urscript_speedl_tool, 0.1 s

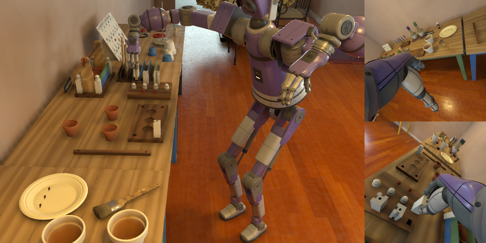R -238 709 1717, 0 100 1, -4 1 -100, 23, tips 14 30 126, 22 68 126, 4 69 125, -12 77 122. L 348 471 925, 0 100 0, 84 0 54, 96, tips 15 12 123, 21 -106 124, 4 -106 125, -13 -107 122. Base. Camera 1663, 1 53 85, 100 -1 0

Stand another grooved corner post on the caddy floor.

speedl(in_tool([0.128, 0.185, -0.035, 0.00, 0.00, 0.00]), a=5) # right
rq_move(233) # right
set_thumb([0.000, 0.000, 0.000]) # right
set_index([0.000, 0.000, 0.000]) # right
set_middle([0.000, 0.000, 0.000]) # right
set_ring([0.000, 0.000, 0.000]) # right
speedl(in_tool([0.000, 0.000, 0.000, 0.00, 0.00, 0.00]), a=5) # left
rq_move(0) # left
set_thumb([0.000, 0.000, 0.000]) # left
set_index([0.000, 0.000, 0.000]) # left
set_middle([0.000, 0.000, 0.000]) # left
set_ring([0.000, 0.000, 0.000]) # left
set_base([0.000, 0.000, 0.00])
